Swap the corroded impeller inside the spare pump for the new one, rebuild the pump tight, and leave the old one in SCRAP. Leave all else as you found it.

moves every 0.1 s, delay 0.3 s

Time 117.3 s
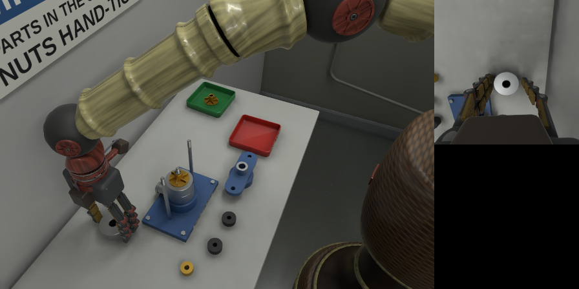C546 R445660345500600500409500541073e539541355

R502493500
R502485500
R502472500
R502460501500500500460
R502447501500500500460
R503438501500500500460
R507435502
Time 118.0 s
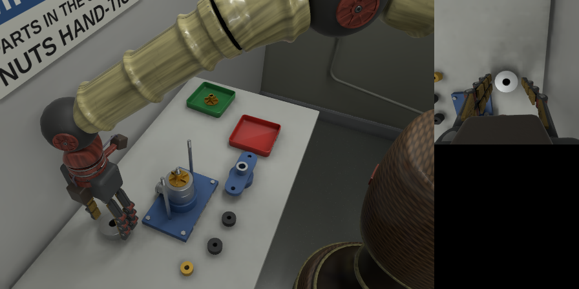C546 R445657345500600500409500541074e540538355

R514438505
R527451512500500499460
R539465518
R551480524
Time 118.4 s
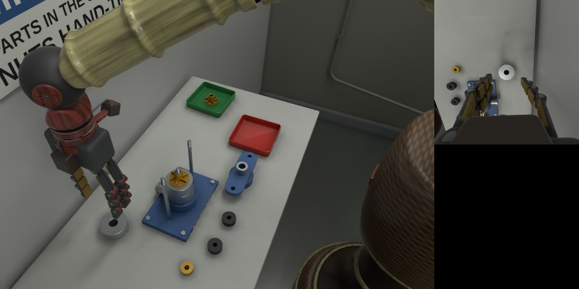C546 R446633345499600500409499541068e546525356

R556490527
R555500525
R547507522
R534519515
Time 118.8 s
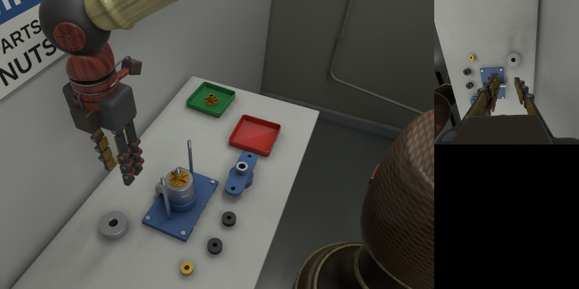C546 R460618352499600500409499541034e559508359

R522530510
R511534505
R504530502
R502521500
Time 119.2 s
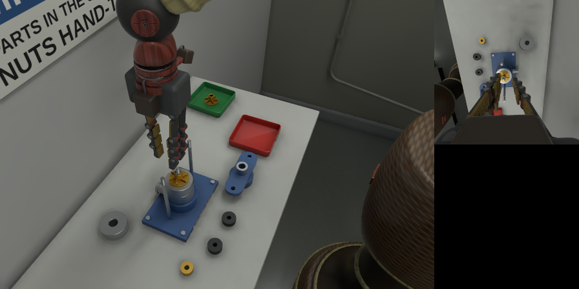C546 R479620360499600500409499541028e571499363

R502512500
R502504501
R502500501
hold
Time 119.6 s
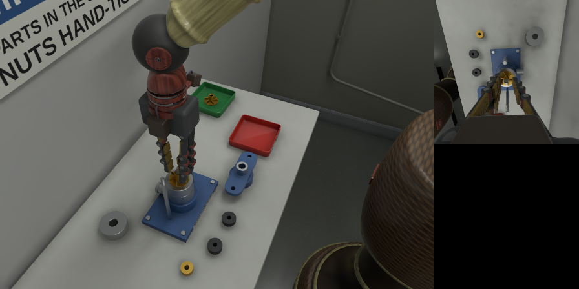C546 R481633361501600500409501541028e568503364

hold
hold
R501498500500500500483
hold
R502498500
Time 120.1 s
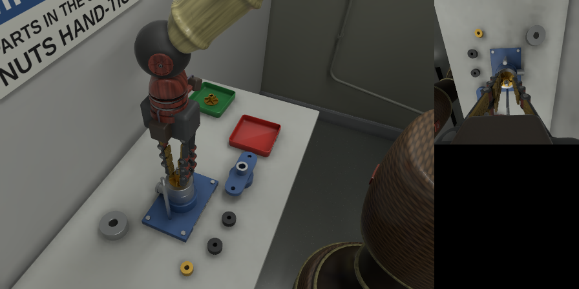C546 R481635362500600500409500541028e567503364

hold
hold
hold
hold
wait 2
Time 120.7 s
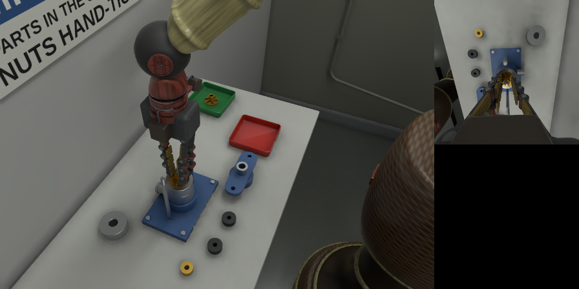C546 R481635361500600500409500541023e567503364

hold
R501495500
R501489500
R502481500
R502473500
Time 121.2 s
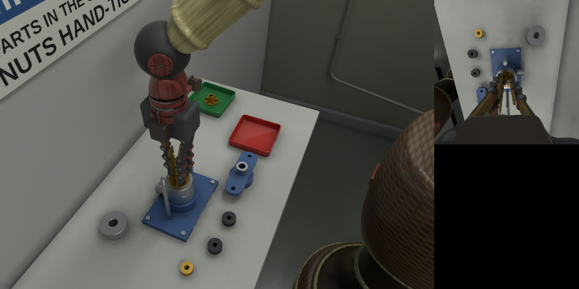C546 R481635361500600500409500541015e567503364

R502467501
R501463502
R497465510
R493471521
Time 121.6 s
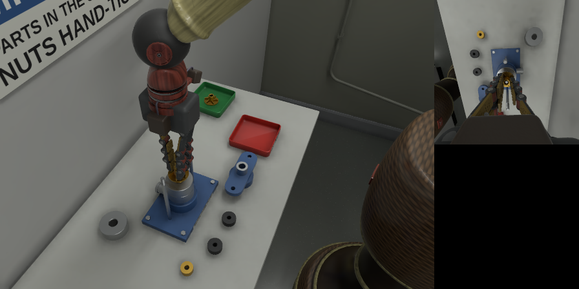C546 R481629361500600500409500541015e570501364

R488479536
R484489551
R481500558
R481509559
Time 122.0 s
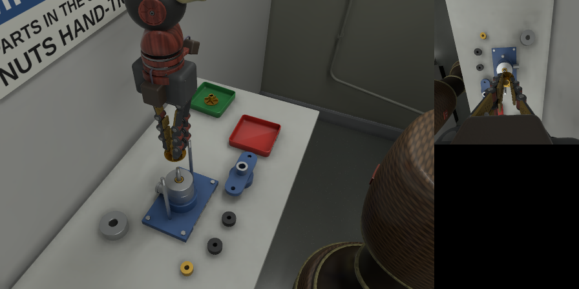C546 R479616365500600500409500541015e573497366

R485522549
R489536536
R494551521
R498560509
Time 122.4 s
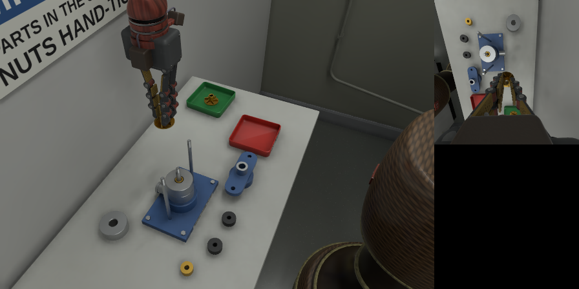C546 R472616387501600499409502541015e567501375

R500560502
R502554500
R502543499
R503533499
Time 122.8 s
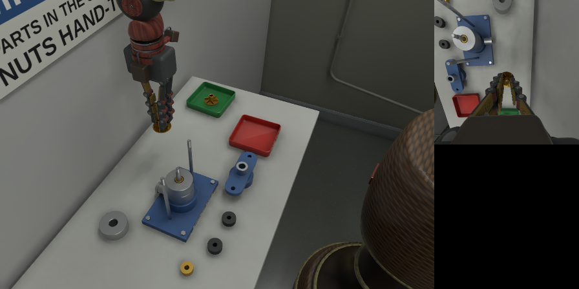C546 R468635398501600500409501541015e558512381

R502522499
R502513500
R501507500500500501514
R502502500500500501513
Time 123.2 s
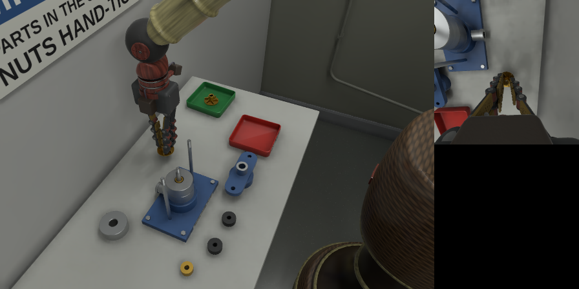C546 R468652398501600500409501541015e552522382

hold
hold
hold
hold
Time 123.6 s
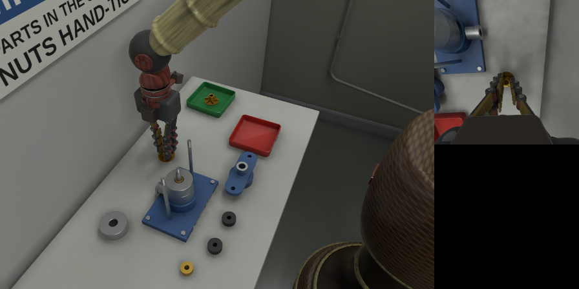C546 R468658398500600500409500541015e551524382

hold
R501498500
hold
hold
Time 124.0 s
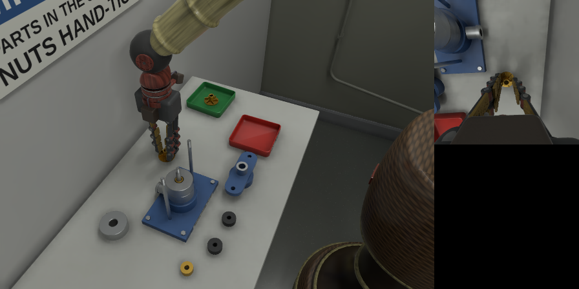C546 R468658398500600500409500541028e551524382

hold
R502493500500500500540
R502486500500500500540
R501473500500500500540
R502462500500500500540
R501448500500500500540
R502440499
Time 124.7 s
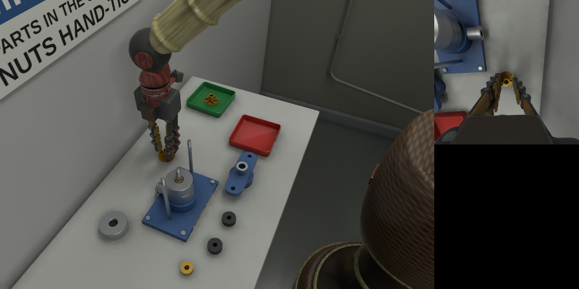C546 R468656397500600500409500541029e552523382

R503436494
R507441486
R511453472
R515467459
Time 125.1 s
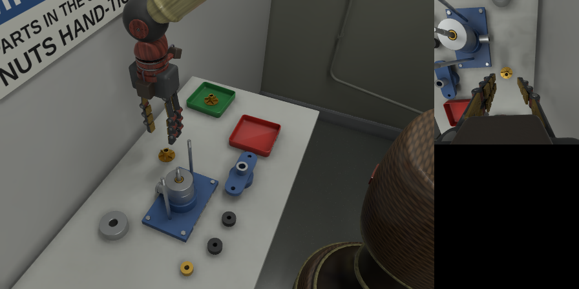C546 R468638397500600500409500541058e558513381

R520482448
R522493444
R521501447
R517507456
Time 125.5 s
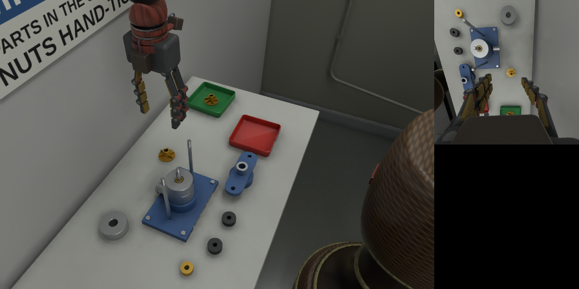C546 R472619387500600500409500541073e567502375

R512519470
R508531482
R504537492
R502537498
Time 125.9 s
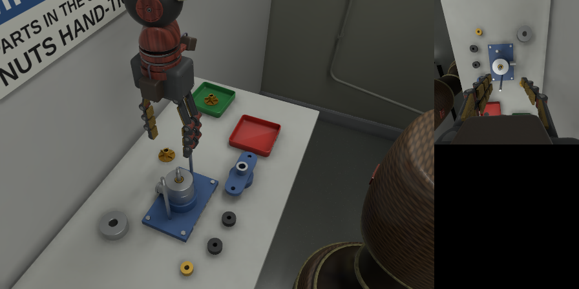C546 R479619366500600501409499541073e572497366

R501533500
R502529501
R502520500
R502512500
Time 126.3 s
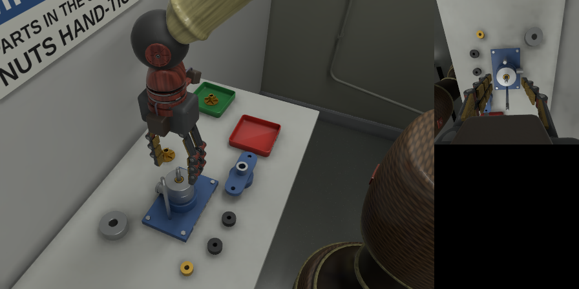C546 R481631361501600501409500541073e568503364

R501503500
hold
hold
hold
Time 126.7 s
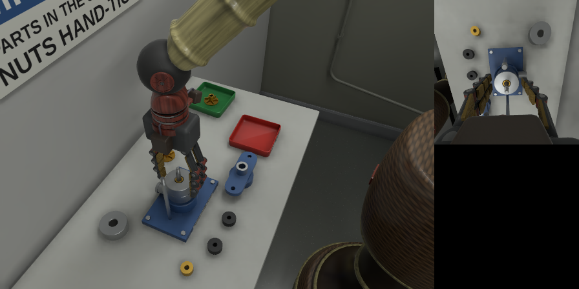C546 R481643361501600500409500541073e564507364

hold
R502498500500500500480
hold
hold
R501498501
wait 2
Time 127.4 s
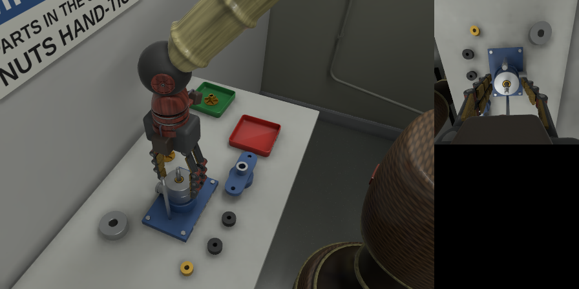C546 R481643361500600500409500541073e564507364

hold
hold
R501496500
R502490500
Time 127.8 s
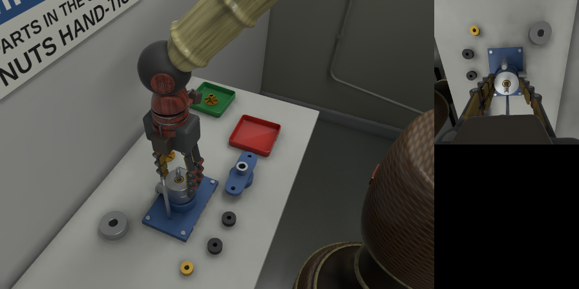C546 R481643362500600500409500541059e564507364

R501480500
R502468500
R502459500
R502456500
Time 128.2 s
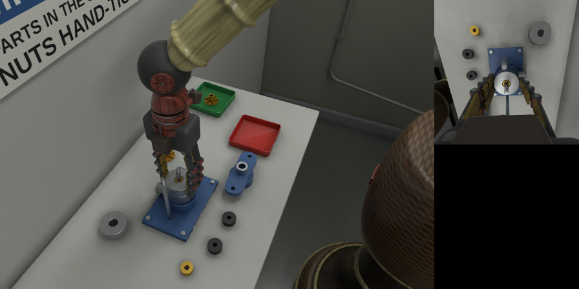C546 R481642361501600500409500541058e564507364

R499457497
R494461491
R486469480
R477480468
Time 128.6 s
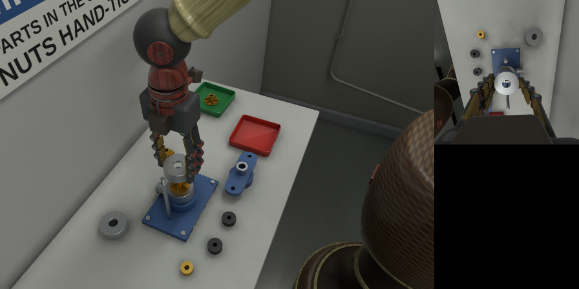C546 R481630361500600500409500541058e570500364

R469491457
R464497451
R464504449499500501500
R466511451
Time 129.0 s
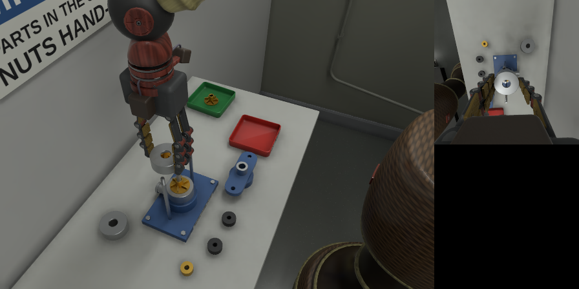C546 R477617356500600500409500541058e570499361

R471525458
R478539468
R487552480
R494558491
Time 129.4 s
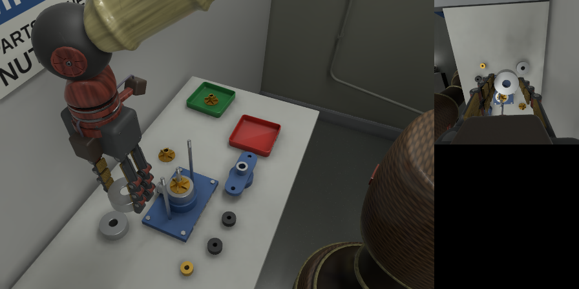C546 R462617336501600501409501541058e558511351

R499556498
R502550501
R502540502
R502530502
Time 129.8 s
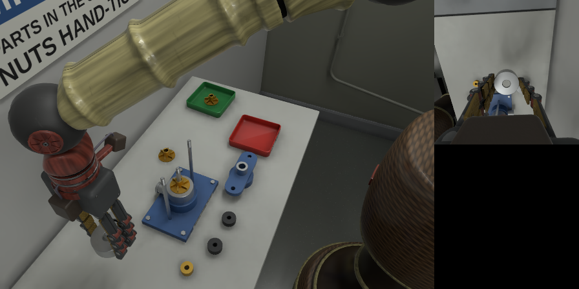C546 R453638324501600501409501541058e548526345

R502520502
R502511501
R501505501500500501515
R501501500
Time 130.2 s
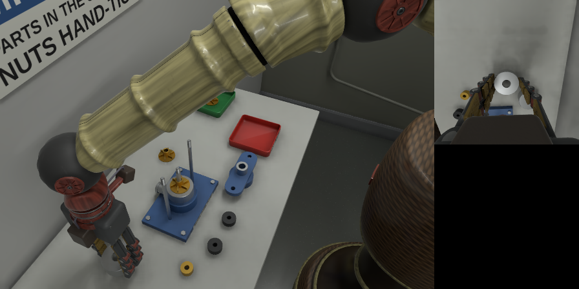C546 R453655324501600500409500541058e544535344

hold
hold
R502498501
hold
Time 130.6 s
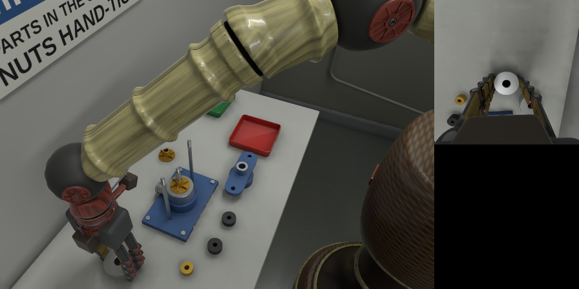C546 R453660324500600500409500541058e543537344

hold
hold
hold
hold
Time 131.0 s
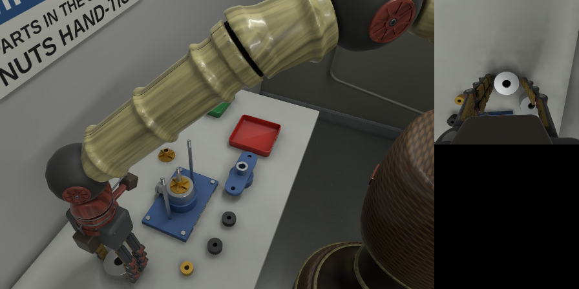C546 R453660324500600500409500541074e543537344

R501492500
R502485500
R502471500
R502460500500500500460
R501446501500500500460
R503439502500500499460
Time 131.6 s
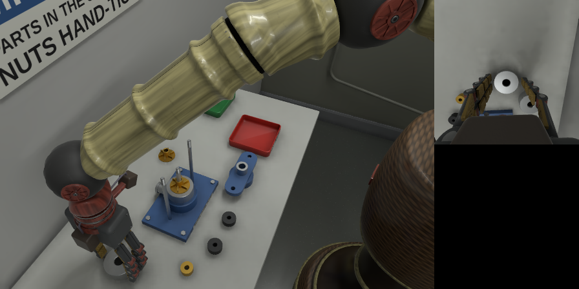C546 R453658324500600500409500541073e544536344

R508436509
R515439517
R524451530
R531464540
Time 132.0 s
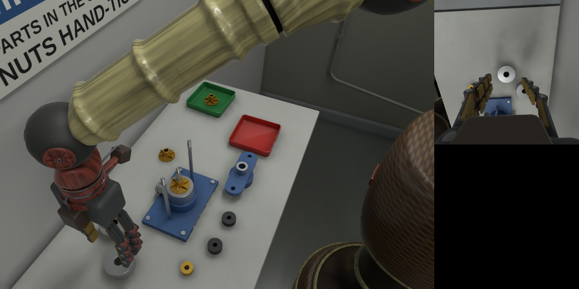C546 R453639324499600500409499541073e548525345

R538480549500500499460
R540491552
R539499551
R535503546
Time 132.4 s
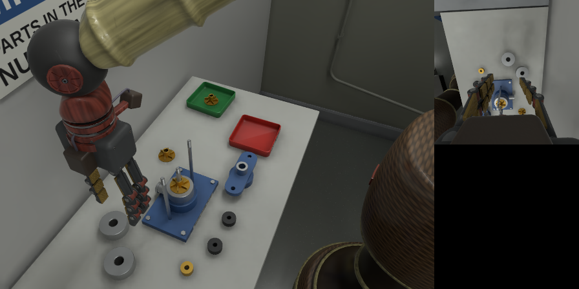C546 R461619335499600500409500541060e559509352

R528513535
R520524525
R511534513
R504537505501500500500
